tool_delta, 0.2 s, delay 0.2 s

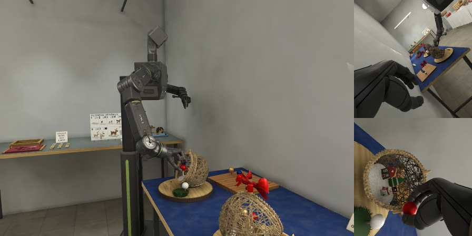R 19 329 1079, 58 80 -11, 58 -31 75, 23, tips 13 21 104, 20 57 105, 5 56 105, -9 36 47, -18 36 42. L 66 106 1966, 10 91 -41, -23 42 88, 22, tips 12 -22 104, 20 -56 106, 5 -57 105, -8 -34 56, -18 -33 50. Base. Camera 473, 0 10 100, 100 2 0

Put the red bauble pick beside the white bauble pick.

R511496510500504502485t501514497i499495499m500493498r500500500l500500500 L499500500500500500501t500500500i500499500m500500500r500500499l500500500 B500500500
